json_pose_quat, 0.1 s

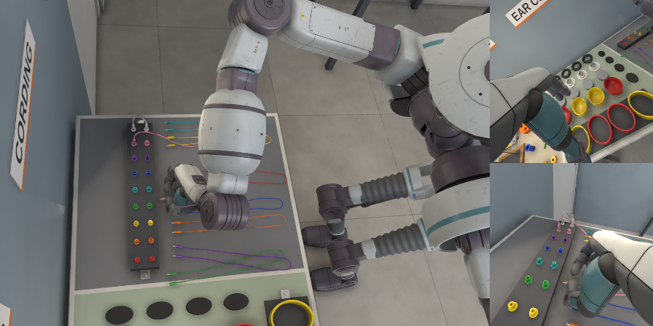R 757 7 20, 42 -1 -91, -2 -100 0, 2, tips 24 42 133, 27 75 135, 8 54 93. L 435 518 252, 0 0 -100, -100 0 0, 119, tips 21 14 152, 30 -130 154, 6 -130 154. Base. Camera 805 437 1068, -22 -44 -87, -98 11 19
{"right": {"position": [0.757, 0.007, 0.020], "rotation": [0.002, 0.977, -0.010, 0.213], "gripper": 0.002, "thumb": [0.024, 0.042, 0.133], "index": [0.027, 0.075, 0.135], "middle": [0.008, 0.054, 0.093]}, "left": {"position": [0.435, 0.518, 0.252], "rotation": [0.000, -0.707, 0.707, 0.000], "gripper": 0.119, "thumb": [0.021, 0.014, 0.152], "index": [0.030, -0.130, 0.154], "middle": [0.006, -0.130, 0.154]}, "base": [0.000, 0.000, 0.000]}

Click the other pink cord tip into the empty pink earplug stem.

{"right": {"position": [0.759, 0.007, 0.007], "rotation": [0.002, 0.977, -0.010, 0.214], "thumb": [0.024, 0.043, 0.133], "index": [0.026, 0.075, 0.135], "middle": [0.008, 0.055, 0.093]}}
